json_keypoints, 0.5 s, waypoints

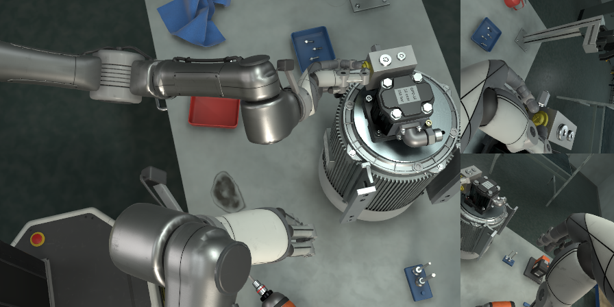R 557 -182 675, 0 0 -100, 100 0 0, 104, tips 9 -10 133, 25 112 135, 7 113 135, -11 113 131. L 836 122 476, 100 -4 0, -2 -70 71, 10, tips 17 -33 123, 18 -70 124, 7 -48 69, -11 -46 62. Camera 519 -332 1492, 4 33 -94, 98 -22 -4
{"right": {"points": [556.8, -181.8, 794.8, 494.7, -181.7, 674.9, 618.4, -181.7, 674.6], "thumb": [8.8, -9.9, 133.1], "index": [24.9, 112.2, 134.9], "middle": [6.5, 112.7, 135.4], "ring": [-11.4, 113.1, 131.4]}, "left": {"points": [715.8, 126.6, 476.2, 835.4, 111.5, 486.6, 836.1, 132.6, 465.1], "thumb": [16.7, -32.5, 122.6], "index": [18.1, -69.9, 123.7], "middle": [6.8, -47.9, 68.9], "ring": [-11.1, -45.8, 61.7]}}

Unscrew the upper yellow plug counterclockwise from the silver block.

{"right": {"points": [556.7, -181.8, 794.8, 494.7, -181.8, 674.9, 618.4, -181.7, 674.7]}, "left": {"points": [716.9, 126.3, 477.3, 836.1, 103.8, 479.5, 837.4, 139.6, 473.3], "thumb": [16.2, -27.9, 122.6], "index": [17.3, -73.5, 123.8], "middle": [6.8, -46.9, 74.9], "ring": [-11.1, -44.8, 66.7]}}
